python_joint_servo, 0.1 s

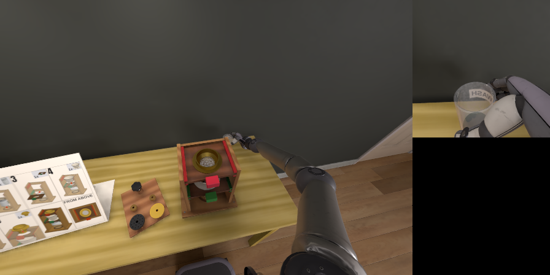R joints 67 49 86 58 -37 -11 2, 668 -252 76, 31 68 -67, 91 -42 0, 70, tips 13 -1 104, 18 80 105, 3 82 105, -11 81 102. Torso joints 804. Base. Head -11 46. Camera 130 -18 698, 68 -14 -72, -20 -98 0
arm.servo_j([1.169, 0.855, 1.500, 1.006, -0.652, -0.186, 0.041])
arm.gripper.move(0.070)
arm.move_thumb(0.013, -0.001, 0.104)
arm.move_index(0.018, 0.080, 0.105)
arm.move_middle(0.003, 0.082, 0.105)
arm.move_ring(-0.011, 0.081, 0.102)
torso.move(0.804)
base.move(0.000, 0.000, 0.000)
head.move(-0.198, 0.799)

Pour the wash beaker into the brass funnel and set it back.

arm.gripper.move(0.061)
arm.move_thumb(0.012, 0.005, 0.104)
arm.move_index(0.018, 0.074, 0.105)
arm.move_middle(0.003, 0.077, 0.105)
arm.move_ring(-0.011, 0.075, 0.102)
